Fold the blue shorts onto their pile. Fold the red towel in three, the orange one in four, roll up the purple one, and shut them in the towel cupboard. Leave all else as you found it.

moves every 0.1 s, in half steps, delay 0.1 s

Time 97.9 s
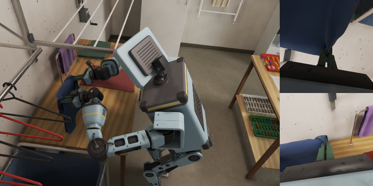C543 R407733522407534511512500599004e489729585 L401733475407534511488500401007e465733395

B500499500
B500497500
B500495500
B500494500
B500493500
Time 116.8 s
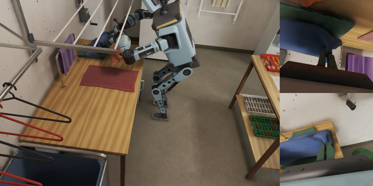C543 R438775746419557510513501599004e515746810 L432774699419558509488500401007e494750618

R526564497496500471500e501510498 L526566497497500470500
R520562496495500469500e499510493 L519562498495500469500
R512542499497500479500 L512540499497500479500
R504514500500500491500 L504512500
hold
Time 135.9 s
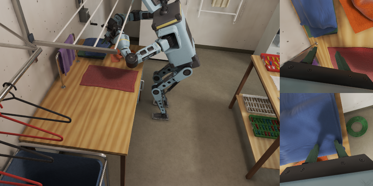C543 R436793739474597503512500599050e505741792 L438763673443582505565549442060e499750606

hold
R502488501 L508500488504490495500
R504474500 L515502478511480490500
R504468500 L518502475513476486500
R504468497 L518502475513476486500
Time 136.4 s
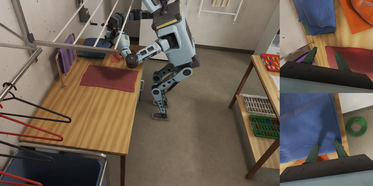C543 R437789739474596503512500599050e505740792 L440764670447585504573548452060e500750605

R503470499 L518502475512476488500e507498486
R504470500e496478503 L518502475512476488500e508488479
R504468500 L519500478513478486500e507480477
R504468500 L519500478513478486500e507476475
R504470500 L518502475512476488500e510480474
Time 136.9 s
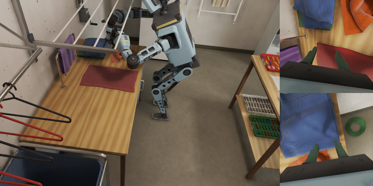C543 R438781739474596503512500599050e505736793 L445764663457590504587543475060e502748600

R509470495501500498510 L520502476510478487500e511486476
R537476478501498494500 L529502472507486486500e515484472
R566480458498498490512 L538502467501496487503e522478464
R581482450499500488500 L541502464499500488500e524480463
R585484447499500488510 L543504465498500486503e523480465
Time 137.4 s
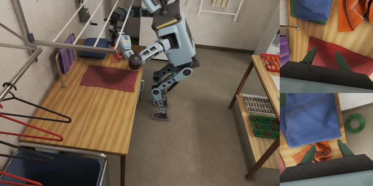C543 R447774733479598502512500599070e504733794 L453764655467594504594533489063e506743592

R583484446499500488500 L541504464498500486500e524482467
R582484448500500487510e494480484 L541502464500500487500e527480466
R584484449500500487500e492460485 L541502464500500487500e531484468
R584484449499500488510e493462481 L543502465498500486503e526488473
R582484448499500488500e492464474 L542504467498500486500
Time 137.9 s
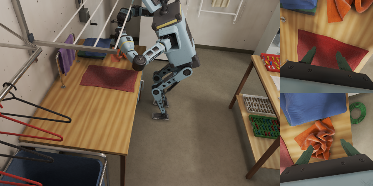C543 R470769719489599501512500599097e503729790 L464765646479598503597521488068e513738583

R582484448498500486510e492464470 L540504466500500487500
R582482448497500488500e493476468 L541502464500500487500
R578484453499500488500 L539502465499500488500
R549490470 L525500479499500493500
R516496490
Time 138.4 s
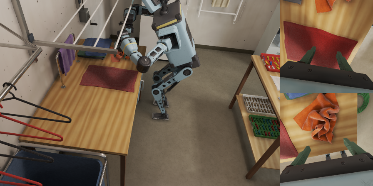C543 R491765705499600500512500599110e501722782 L475766636490599502599510488068e521736576

R500500500
hold
R501502503500498500494 L501502503
R506506512500486500500 L508506517499500497500
R509510522500472500492 L516510532499500497497e483500512
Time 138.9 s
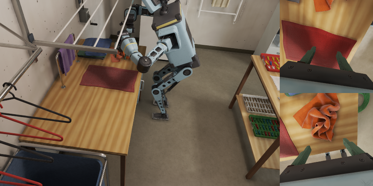C543 R492765705500600500510500599104e501722781 L476766637491600501599509488068e522736575

R511512529500466500500 L519510540e483500512
R512512530500464500494 L519510540501500498500e483498512
R513512528500464500500 L519510540499500497497e476500518
R511512527501466498494 L519510540499500497495e475498519
R511512527501466498500 L519510540e478502518
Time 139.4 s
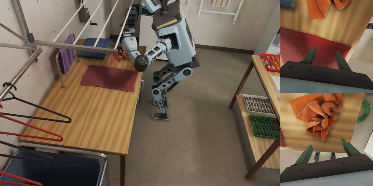C543 R496768713500600500478500598087e502725788 L481769647493600500599507488060e517736579

R511510527500466500495 L520510538501500498497e480504519
R513512528500466500500 L520512538e479502521
R511512527500466500494 L521512541501500498500e477492520
R511512527500466500500 L519510540e475494524
R513512528500466500494 L520510538499500497495e475502526
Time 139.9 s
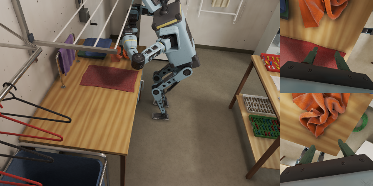C543 R499771720500600500448500586075e505727796 L487772658495600500599505488057e511736584

R513510528500466500500 L520510538e475500530
R511512527500466500494 L519510540499502497500e475488526
R511512527500466500500 L519512540
R513512528501466498494 L520512538501500498495
R511510527501466498500 L520510538502500496500
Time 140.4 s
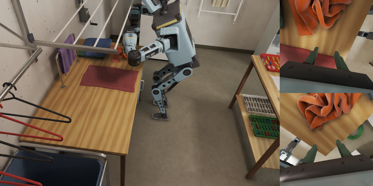C543 R502774728500600500424500564058e508729804 L492775668496600500599504488047e504735592

R511512527500466500495 L520510538
R511512527500466500500 L519512540499500497500
R513512528500464500494 L521512541499500497495e476496537
R513512528500466500500e517498530 L521510541e478494536
R513512528500466500494 L520508538e480502537
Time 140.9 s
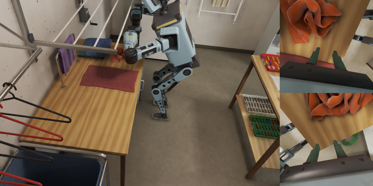C543 R506777736500600500407500536046e512731811 L497778679499600499599501488042e498737602

R513510528500466500500 L520510538501500498500
R511510527500468500500 L518512537
R506506516500480500500 L511508523499500497500
L505502509501500498497
hold
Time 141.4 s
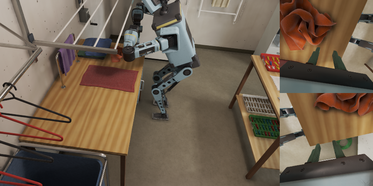C543 R508780742500600499401500512040e517732818 L502780687500600499599500488042e493738611

L501500498500500500500
hold
L500500500
hold
R500500500
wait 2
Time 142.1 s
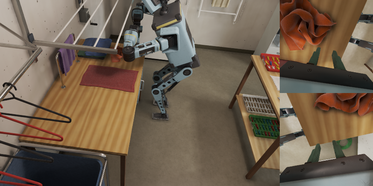C543 R508780741500600499401500512040e517732818 L502780687500600499599500488039e493738611

B500502500
B499504500
B499508500
B498511500
B497514500
B497517499
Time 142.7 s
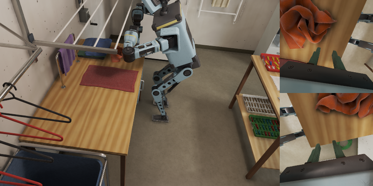C543 R508780738500600499401500512040e517732815 L502780684500600499599500488039e494738608

B497521499
B496523500
B496526500
B495528499
B495530499
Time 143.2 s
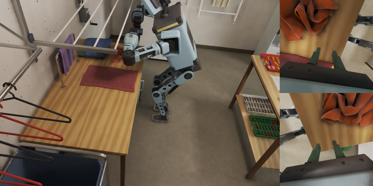C543 R509780727500600499401500512040e518732804 L503780672500600499599500488039e494738597

B494532500
B494534500
B494536499
B494537499
B494538499
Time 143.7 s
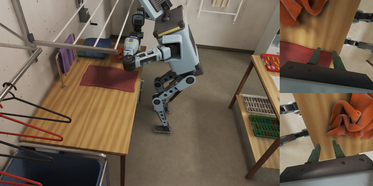C543 R510780709500600499401500512040e519732786 L504780654500600499599500487039e495738579

B494538499
B493539499
B493539499
B493539500
B493539500
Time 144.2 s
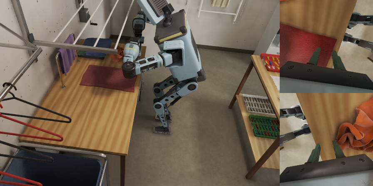C543 R512780688500600499401500513040e521732765 L505780633500600499599500487039e496738558

B493539499
B494538499
B494537499
B494535499
B494534499
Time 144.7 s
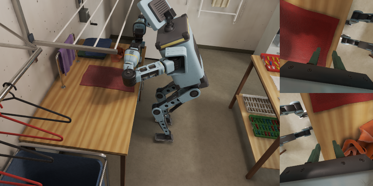C543 R513780667500600499401500513040e522732744 L506780613500600499599500487039e497738537

B495532500
B495529500
B495527500
B496525499
B496522499
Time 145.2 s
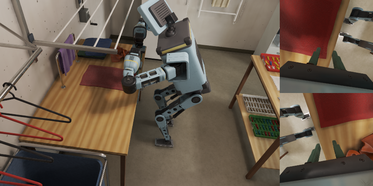C543 R513780650500600500401500513040e523732727 L506780596500600499599500487039e497738520

B497519500
B497517500
B498514500
B498510500
B499507500
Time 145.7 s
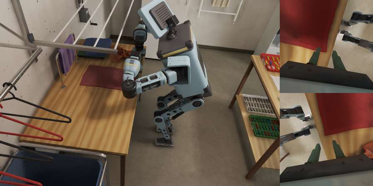C543 R514780640500600500401500513040e524732717 L507780585500600499599500486039e498738510

B499504499
hold
hold
hold
hold
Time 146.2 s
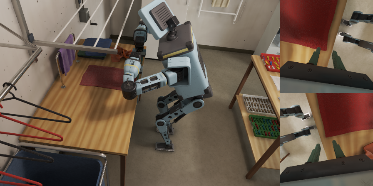C543 R514780638500600499401500513040e524732715 L507780584500600499599500486039e498738508

hold
R496536494501500503497 L496534489501500503500
R494572490502498505496 L492566479501498507497
R493588488501498507500 L490580473501498507500
R492582489501498507500 L491574476501498507500
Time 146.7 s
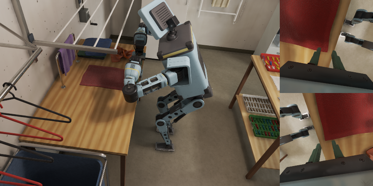C543 R514790637498600500401498513036e524736714 L506789581497600500599503487036e500742505

R494560495 L495556487
R498534499501500503500 L498534495
R500524500 L500524500
R500520500 L500520500
R500512500 L500512500
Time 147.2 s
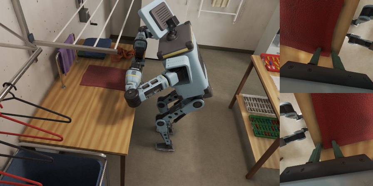C543 R513802636495600501401495512036e525744712 L505801578495600500599505488036e504749501

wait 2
R500500500 L500500500
hold
R500502500 L500502500
R500504500 L500504500
hold
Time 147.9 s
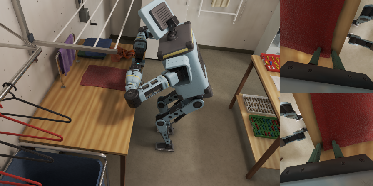C543 R513804636495600501401495512036e525745712 L505802578495600500599505488036e504750501

hold
R500502500500500500495 L500502500500500500495
hold
hold
hold
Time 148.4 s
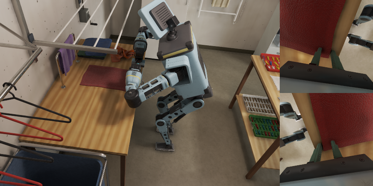C543 R513804636494600501401494512031e525746712 L505802578495600501599505488031e504750501

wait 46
R500502500498500499493 L500502500500500500493
hold
hold
hold
R502502501501500498495 L503502499501500498494
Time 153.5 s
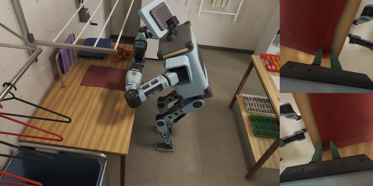C543 R512804636494600500401494512025e526746712 L505802578494600501599506488025e504750501

hold
R500502500500500500500
L500504500
R500502500500500500493 L500504500498500499494
hold
hold
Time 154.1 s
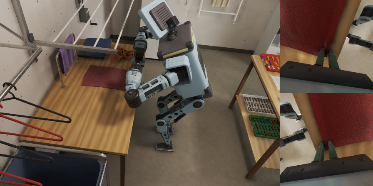C543 R513804636494600500401494512015e525745712 L505802579495600501599506488015e504750501

hold
R498502499500500500495 L501504498500500500495
hold
hold
hold
R500502500500500500497 L501504498498500499497
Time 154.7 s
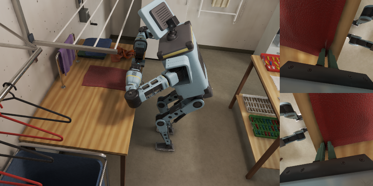C543 R513804636494600501401494512010e525745712 L505802579494600501599506488010e504750500

hold
hold
hold
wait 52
R502486501 L503484499
R503468499e492478498 L507466499499498497500
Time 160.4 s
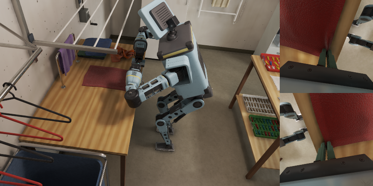C543 R513803636494600501401494512007e525745712 L505802578494600501599506488006e504750501

R504458497501500498495e490472498 L508456502e488474501
R508456497 L511454501501500498500
R512452497 L513450500
R517448497 L518446500
R521446499 L521444499
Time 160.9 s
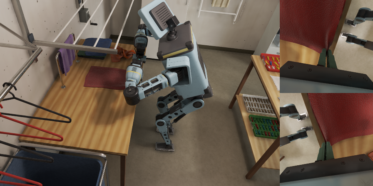C543 R515791635495600501401495512003e523739712 L508790578495600501599505488006e502744501

R521444499 L521444499
R521444497 L521446499e488460506
R521446497 L521446499e488442503
R523446498 L521444499e489444504
R522446499 L521444499e492452507
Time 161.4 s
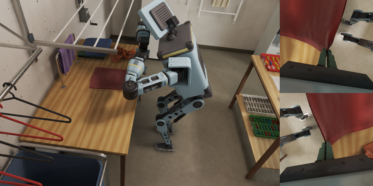C543 R520776634495600501401495512003e521731711 L513774578495600501599505488006e499733503

R521446497e494452495 L521444499e495442506
R520444496e497432496 L521444499e496436503
R521444497e500436496 L521446497e499448506
R521450499e500454496 L521448499e500460504
R513470500 L512468499
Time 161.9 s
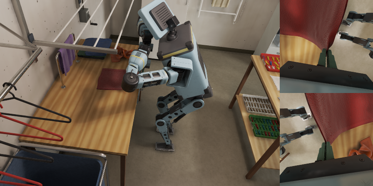C543 R526761634495600501401495512003e520717709 L519759577495600500599505488006e498719504

hold
hold
hold
hold
hold
hold
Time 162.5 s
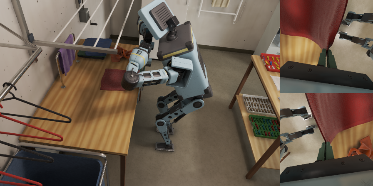C543 R527758634495600501401495512003e520714709 L520757577495600500599505488006e498716505

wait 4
R488512501 L495518502501500498500
R479522501499500497500 L488536503500500496500
R477528502500500496500 L485544504500500496500
R474528503500500496500 L485544504500500496500
R476528504500500496500 L485544504500500496500
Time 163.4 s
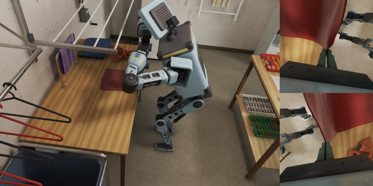C543 R523763634498600501401498512003e520718710 L518764578498600500599502488006e498720504

R475526501498500495500 L483540503500500496500
R471524502498500490500 L477532502500500491500
R463520503497500483500 L471522502499500484500
R461516504497500479500 L468518503499500479500
R459516503497500479500 L468516503499500479500
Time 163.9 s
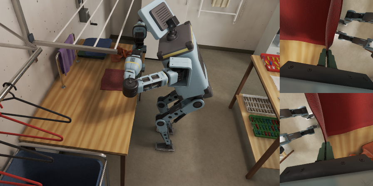C543 R515770635508600499401508512003e521724711 L512773578508600499599491488006e499728502

R461516504498500481500 L468516503499500479500
R461516504498500481500 L468516503497500479500
R459516503497500479500 L468516503496500480500
R459518503497500479500 L469518501498500481500
R462524502497500479500e491512482 L471524502499500479500
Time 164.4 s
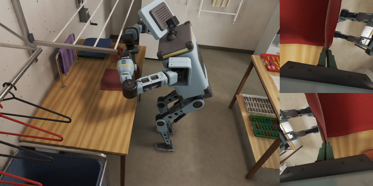C543 R504774636528596496405528512003e520729709 L503777579528596497595472489006e498732504

R464532501497500479500 L471530502498500477500
R466536502497500479500 L469532501498500477500
R465536503498500477500 L468532503497500479500
R463536503498500477500e482512463 L471532502497500479500e490514531
R464536501497500479500e481502460 L471532502497500479500e489504532
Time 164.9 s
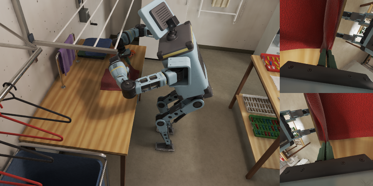C543 R494783637547588494413548511002e516735702 L494785580548588495587452489006e497738510

R471540502499500479500e484510459 L475534501499500479500e489500532
R475546501499500479500e486522456 L480536500499500479500e492508532
R478548501499500479500e487522452 L485538499499500479500e495520535
R480544500498500481500e486514449 L487534500498500481500e495516535
R489528499e491506467 L491520500e493506523
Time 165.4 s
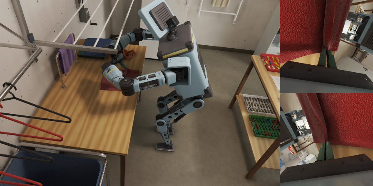C543 R487795637564577493424564509002e512738690 L489795580564576493576435490006e495741519

R496510500499500497500 L498508499499500497500
hold
L500500500
hold
L497500501
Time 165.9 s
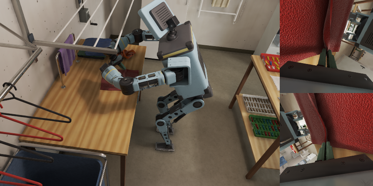C543 R486797637566575492426566509002e511739686 L488796580567574493574433491006e494742522

R496504503 L484502501
R494506504501500498510 L472504502498502499504
R495506502501500498507 L477504502
L491502500499500502497
R500500500
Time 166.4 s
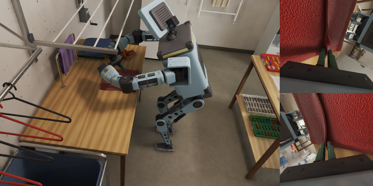C543 R485798638567574492426567509009e510740684 L483797581567574491573433491009e494742525

L500500500500500500504
hold
R500500500500500500509 L500500500500500500509
R500500500 L498500499
R498500499 Le497488501
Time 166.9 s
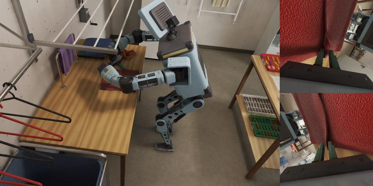C543 R485798638567574492426567509018e510740684 L483797581566574492574433491018e494742525

hold
R497498501500500500505 L496498500500500500505
R486492502500500504500 L484492501500500504500
R472486502501500507505 L468484503501500507505
R465482503500500509500 L461482504500500509500
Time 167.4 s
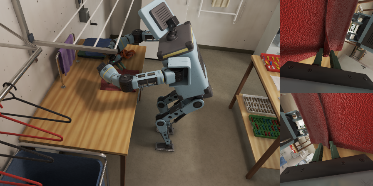C543 R482797638565576492425566509028e510739684 L481796581565576492575435491028e493740526

R463480504501500512500 L461482504501500512500
R461474504502500519500 L460474501502500519500
R460468501502500528504 L458468500502500528504
R458464500504500533500 L456464499504500533500
R455464501504500533500e499456515 L456464499504500533500e499458479
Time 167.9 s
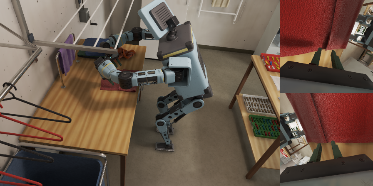C543 R472790639551586494415551510032e509733682 L470789582551586493585449490032e492734527

R455466501504500533500 L454464498503500532500
R455466501503502532504 L454464498503500532504
R455464501503502532500 L453462500504500533500
R455464501504500533500 L453464500505500531500
R452468499504500533500 L447470499504500533500
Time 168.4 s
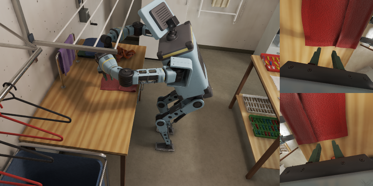C543 R459781639522597497403523512036e509723686 L457779582522597497597477488036e492724522

R453476498504500529500 L446476497503500530500
R470486499502500519500 L463486498502500519500
R489496499
hold
hold
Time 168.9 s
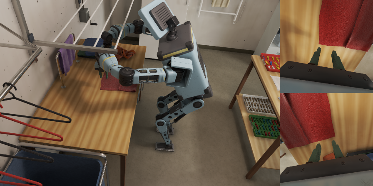C543 R451776639505600500401505512036e510719687 L448775581505600499599495488036e493721520

hold
hold
R501502498 L500500500
hold
R500502500
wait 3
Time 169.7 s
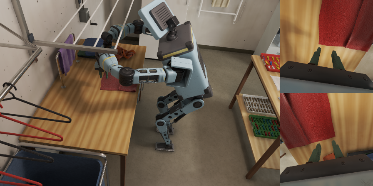C543 R452777639505600500401505512036e510719687 L448775581505600499599495488036e493721520

R493528501e495510491 L493528501
R484556501500500500503e496522485 L484556501500500500503
R479570501 L479572501
R479566501 L479568501
R484568501 L484570501e498528519
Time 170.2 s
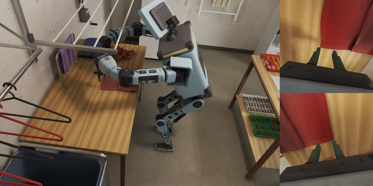C543 R448788639506600500401506512039e509724684 L445787582506600499599494488039e492725522

R483562503 L484564501
R488548501 L488548501
R496532500 L496532500
R500524500 L500522500
R500522500 L501520498
